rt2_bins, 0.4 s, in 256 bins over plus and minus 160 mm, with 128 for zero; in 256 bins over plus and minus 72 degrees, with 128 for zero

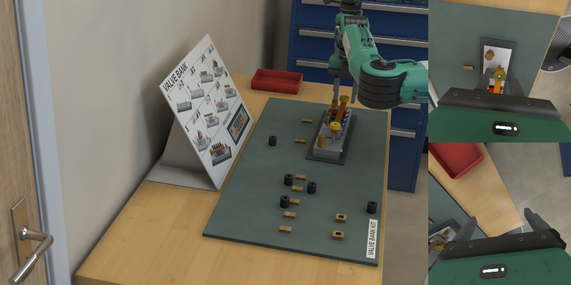R 704 -51 151, 0 0 -100, 0 -100 0, 110. L 579 213 95, 1 1 -100, -96 -26 -1, 40. Base. Camera -92 1880 837, 50 -74 -46, -82 -57 2

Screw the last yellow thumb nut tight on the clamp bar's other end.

0 128 128 128 128 128 128 0 128 128 128 128 128 127 255 128 128 128
